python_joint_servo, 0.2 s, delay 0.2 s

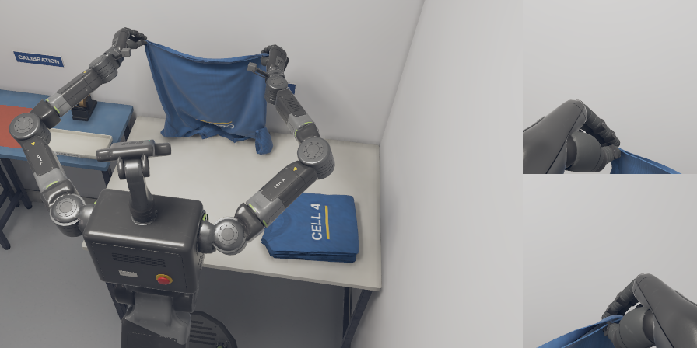R joints 119 43 -114 80 -155 23 -54, 713 -222 1357, 71 51 -48, 69 -41 59, 0, tips 12 42 122, 17 53 125, 4 54 126, -12 47 122, -27 49 110. L joints 101 44 -86 79 32 -30 101, 716 207 1358, 71 -52 -48, -69 -41 -59, 0, tips 15 -42 125, 20 -53 126, 6 -48 125, -12 -47 122, -28 -49 109. Torso joints 378. Base. Camera -762 -369 2444, 65 6 -76, 13 -99 4
right.servo_j([2.070, 0.756, -1.988, 1.394, -2.710, 0.405, -0.936])
right.gripper.move(0.000)
right.move_thumb(0.012, 0.042, 0.122)
right.move_index(0.017, 0.053, 0.125)
right.move_middle(0.004, 0.054, 0.126)
right.move_ring(-0.012, 0.047, 0.122)
right.move_little(-0.027, 0.049, 0.110)
left.servo_j([1.767, 0.763, -1.494, 1.382, 0.566, -0.529, 1.760])
left.gripper.move(0.000)
left.move_thumb(0.015, -0.042, 0.125)
left.move_index(0.020, -0.053, 0.126)
left.move_middle(0.006, -0.048, 0.125)
left.move_ring(-0.012, -0.047, 0.122)
left.move_little(-0.028, -0.049, 0.109)
torso.move(0.378)
base.move(0.000, 0.000, 0.000)

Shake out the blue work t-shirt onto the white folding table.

right.servo_j([2.211, 0.913, -2.216, 1.622, -2.272, 0.207, -1.383])
right.move_thumb(0.019, 0.067, 0.110)
right.move_index(0.020, 0.035, 0.117)
right.move_middle(0.005, 0.044, 0.121)
right.move_ring(-0.012, 0.048, 0.122)
right.move_little(-0.027, 0.050, 0.109)
left.servo_j([1.900, 0.964, -1.762, 1.612, 1.065, -0.380, 1.368])
left.move_thumb(0.019, -0.075, 0.108)
left.move_index(0.020, -0.034, 0.117)
left.move_middle(0.005, -0.038, 0.120)
left.move_ring(-0.012, -0.048, 0.122)
